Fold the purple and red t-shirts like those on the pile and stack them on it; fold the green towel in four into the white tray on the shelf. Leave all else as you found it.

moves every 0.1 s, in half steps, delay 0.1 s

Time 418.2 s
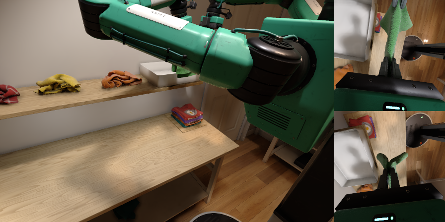C530 R555533477489599493552500415007e652471491 L525535459525596515552500415009e464504373

B501488500
hold
hold
hold
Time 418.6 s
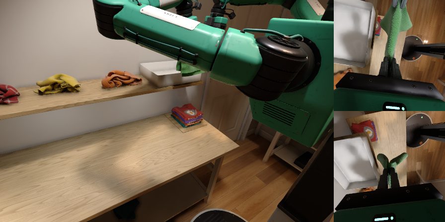C530 R559533481489599493552500415007e657471495 L530534462525596516552500415009e468504376

hold
hold
hold
hold
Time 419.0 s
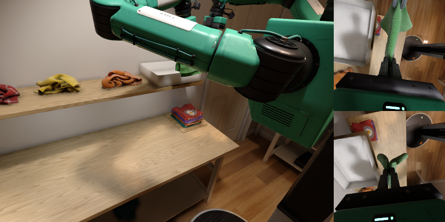C530 R559533480489599493553500415007e657471495 L529535462525596516552500415009e468504377

hold
hold
hold
hold
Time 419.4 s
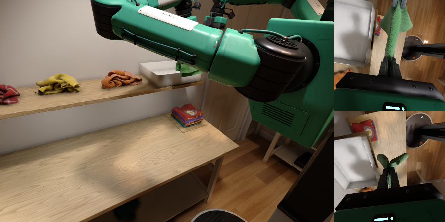C530 R559533480489599493552500415007e657471495 L529534462525596516552500415009e469504377

hold
hold
R501512502 L500512502
R498526508 L498526508
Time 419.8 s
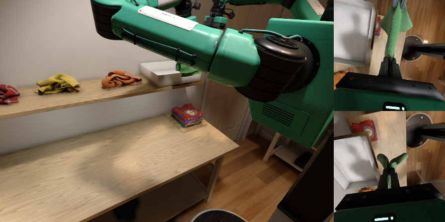C530 R559533480489599493553500415007e657471495 L529534462525596516552500415009e468504377

R495538513 L494538515500502500500
R492542516500502500500 L491540518
R491544518 L491542520
R491542520 L491540520500502500500
